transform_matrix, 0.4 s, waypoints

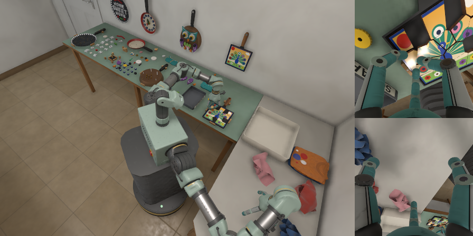R 312 -539 204, 0 0 -100, -31 95 0, 142, tips 0 -82 147, 71 41 147, -71 41 147. L 558 222 39, 0 -12 -99, 50 -86 11, 30, tips 0 16 142, 26 -8 146, -25 -8 146. Base. Camera -157 -484 1128, 29 52 -80, 91 -42 5
right matrix: -0.950 -0.312 0.000 0.312 -0.312 0.950 0.004 -0.539 -0.001 0.004 -1.000 0.204; gripper: 0.142; thumb: 0.000 -0.082 0.147; index: 0.071 0.041 0.147; middle: -0.071 0.041 0.147
left matrix: 0.863 0.504 0.004 0.558 0.501 -0.857 -0.120 0.222 -0.058 0.106 -0.993 0.039; gripper: 0.030; thumb: 0.000 0.016 0.142; index: 0.026 -0.008 0.146; middle: -0.025 -0.008 0.146
base: 0.000 0.000 0.000

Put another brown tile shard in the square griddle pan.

right matrix: -0.950 -0.312 -0.009 0.312 -0.312 0.950 -0.007 -0.538 0.011 -0.004 -1.000 0.204
left matrix: 0.864 0.503 0.007 0.559 0.501 -0.858 -0.116 0.219 -0.052 0.104 -0.993 0.037; gripper: 0.015; index: 0.008 -0.005 0.140; middle: -0.007 -0.005 0.140
